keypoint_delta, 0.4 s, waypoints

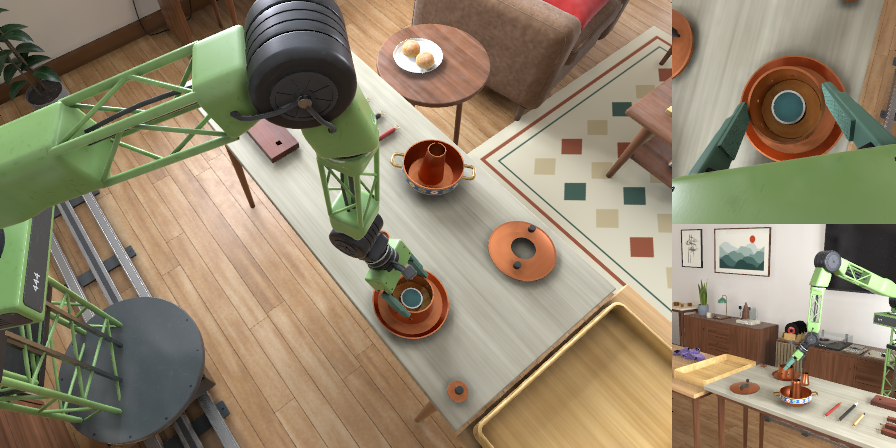R 145 1038 373, 55 79 -28, -46 1 -89, 95. Camera 1109, -3 88 47, 100 3 0

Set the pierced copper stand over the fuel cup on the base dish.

R500500500504500508496500493
